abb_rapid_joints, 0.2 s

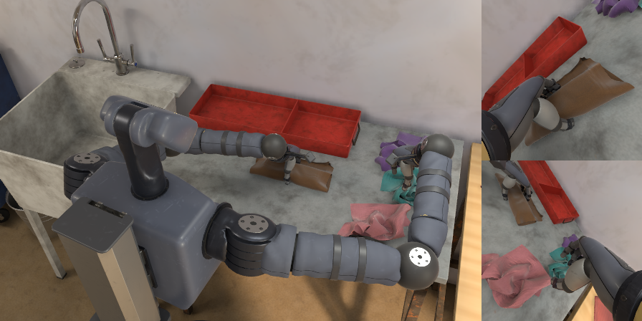R joints 73 72 -62 84 102 -69 -32, 559 -421 142, 0 0 -100, 77 64 0, 32, tips 15 15 124, 15 79 125, 6 44 74, -10 40 66, -21 39 60. L joints 68 2 -80 82 30 -90 81, 568 -91 16, 0 0 -100, -100 -8 0, 66, tips 16 -10 125, 21 -91 126, 4 -91 126, -12 -92 121, -27 -90 109. Torso joints 609. Base. Camera -472 -558 1141, 62 39 -68, 48 -87 -6
T_ROB_R: MoveAbsJ [72.6,72.2,-62.1,84.4,102.0,-68.6,-31.5], vmax, fine, tool0;
T_ROB_R: g_MoveTo 31.9;
T_ROB_R: Set_thumb [14.7,14.8,124.2];
T_ROB_R: Set_index [15.2,79.5,125.2];
T_ROB_R: Set_middle [5.7,43.9,73.8];
T_ROB_R: Set_ring [-9.7,40.3,66.3];
T_ROB_R: Set_little [-21.0,38.9,59.6];
T_ROB_L: MoveAbsJ [68.2,1.6,-80.3,82.4,30.2,-89.7,80.9], vmax, fine, tool0;
T_ROB_L: g_MoveTo 66.2;
T_ROB_L: Set_thumb [15.8,-9.9,125.1];
T_ROB_L: Set_index [20.9,-90.7,125.8];
T_ROB_L: Set_middle [4.3,-91.4,125.6];
T_ROB_L: Set_ring [-12.3,-91.6,121.1];
T_ROB_L: Set_little [-27.3,-90.1,108.7];
Set_torso [608.6];
Set_base [0.0,0.0,0.0];

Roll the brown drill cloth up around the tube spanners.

T_ROB_R: g_MoveTo 32.1;
T_ROB_R: Set_thumb [14.8,15.3,124.3];
T_ROB_R: Set_index [15.2,79.0,125.2];
T_ROB_R: Set_middle [5.7,43.8,73.8];
T_ROB_R: Set_ring [-9.9,40.4,65.7];
T_ROB_R: Set_little [-20.7,38.8,59.6];
T_ROB_L: MoveAbsJ [68.1,1.6,-80.3,82.4,30.2,-89.7,80.9], vmax, fine, tool0;
T_ROB_L: g_MoveTo 35.7;
T_ROB_L: Set_thumb [15.8,-29.9,122.1];
T_ROB_L: Set_index [20.9,-77.8,125.4];
T_ROB_L: Set_middle [4.2,-83.9,125.1];
T_ROB_L: Set_ring [-12.3,-85.5,121.2];
T_ROB_L: Set_little [-27.3,-87.1,109.2];
Set_base [-0.1,0.0,0.0];
